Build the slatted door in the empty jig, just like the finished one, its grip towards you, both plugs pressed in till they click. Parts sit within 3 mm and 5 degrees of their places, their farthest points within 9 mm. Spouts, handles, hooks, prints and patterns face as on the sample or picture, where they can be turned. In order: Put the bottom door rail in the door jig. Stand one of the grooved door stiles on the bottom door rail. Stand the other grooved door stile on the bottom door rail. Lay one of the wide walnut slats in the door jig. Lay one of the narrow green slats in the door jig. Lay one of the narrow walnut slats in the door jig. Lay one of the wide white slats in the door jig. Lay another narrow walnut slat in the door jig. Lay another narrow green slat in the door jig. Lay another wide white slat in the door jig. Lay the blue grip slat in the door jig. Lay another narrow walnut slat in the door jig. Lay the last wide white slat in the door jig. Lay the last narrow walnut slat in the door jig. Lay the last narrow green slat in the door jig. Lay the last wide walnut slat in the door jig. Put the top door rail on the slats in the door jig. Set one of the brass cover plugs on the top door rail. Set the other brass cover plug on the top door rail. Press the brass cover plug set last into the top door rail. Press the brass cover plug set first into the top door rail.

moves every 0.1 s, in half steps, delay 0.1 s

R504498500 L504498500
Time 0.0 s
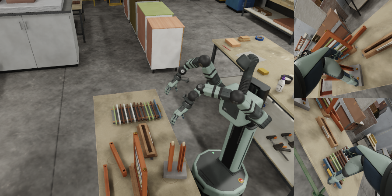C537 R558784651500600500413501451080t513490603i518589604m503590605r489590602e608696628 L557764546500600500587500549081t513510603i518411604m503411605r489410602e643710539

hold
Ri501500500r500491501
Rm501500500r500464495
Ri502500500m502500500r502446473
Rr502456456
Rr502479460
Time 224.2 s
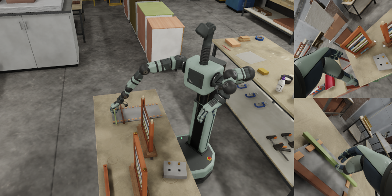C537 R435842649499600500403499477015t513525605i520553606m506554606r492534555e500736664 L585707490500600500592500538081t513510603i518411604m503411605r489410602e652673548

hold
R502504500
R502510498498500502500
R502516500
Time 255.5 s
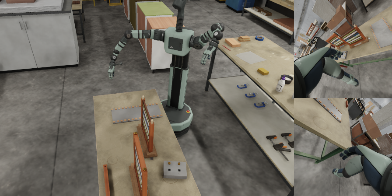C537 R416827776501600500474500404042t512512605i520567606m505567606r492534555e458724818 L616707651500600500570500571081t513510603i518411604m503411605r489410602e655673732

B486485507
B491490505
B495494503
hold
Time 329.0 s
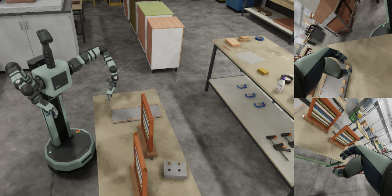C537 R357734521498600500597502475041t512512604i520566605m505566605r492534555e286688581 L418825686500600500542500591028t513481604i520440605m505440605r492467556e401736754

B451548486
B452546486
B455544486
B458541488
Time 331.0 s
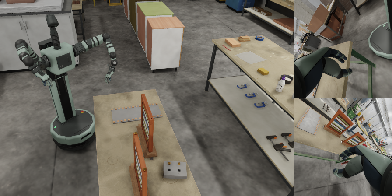C537 R327734597498600500593502464041t512512604i520566605m505566605r492534555e264688666 L407825753500600500553500585028t513481604i520440605m505440605r492467556e398736823

hold
B500501499
B500504498
B500508496
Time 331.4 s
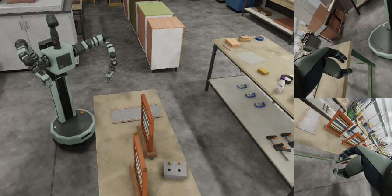C537 R326733598498600500593502464041t512512604i520566605m505566605r492534555e264688666 L407825754500600500553500585028t513481604i520440605m505440605r492467556e398736823

B500512494
B500515492
B500518490
B500522488
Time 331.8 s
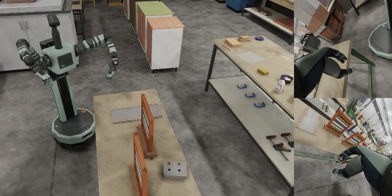C537 R327734600498600500592502462041t512512604i520566605m505566605r492534555e265688670 L410825755500600500555500584028t513481604i520440605m505440605r492467556e403736825

B500526487
B500529485
B500531483
B500535481
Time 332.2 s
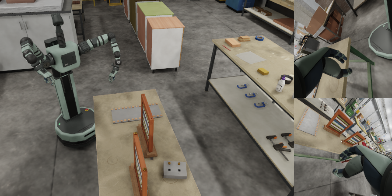C537 R328734607498600500591502458041t512512604i520566605m505566605r492534555e269688679 L417825758500600500558500581028t513481604i520440605m505440605r492467556e413736828

B500538479
B500541478
B501545477
B501547475
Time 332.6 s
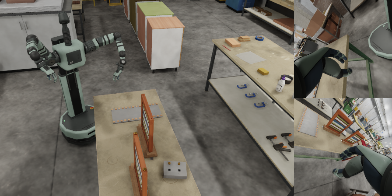C537 R329734615498600501588502453041t512512604i520566605m505566605r492534555e276688693 L427825761500600500562500578028t513481604i520440605m505440605r492467556e428736832

B501549473
B500551472
B500555471
B501557470
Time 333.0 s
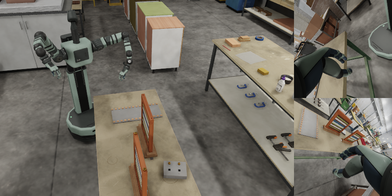C537 R333734628498600501584502447041t512512604i520566605m505566605r492534555e286688710 L441825766500600500568500573028t513481604i520440605m505440605r492467556e449736836

B501559469
B501561467
B501562467
B502564466
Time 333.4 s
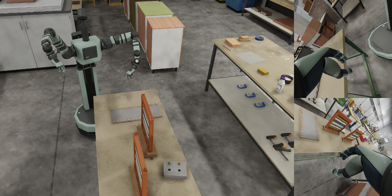C537 R339734645498600501578502438041t512512604i520566605m505566605r492534555e299688729 L462825770500600500576500565028t513481604i520440605m505440605r492467556e474736839

B502565465
B502566464
B501567464
B501568464
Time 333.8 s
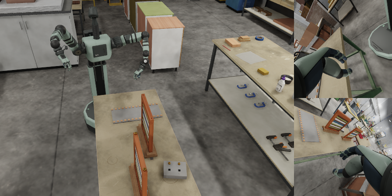C537 R347734660498600501571502429041t512512604i520566605m505566605r492534555e317688748 L483825771500600500583500556028t513481604i520440605m505440605r492467556e503736839

B501569463
B502570462
B502570463
B502571463
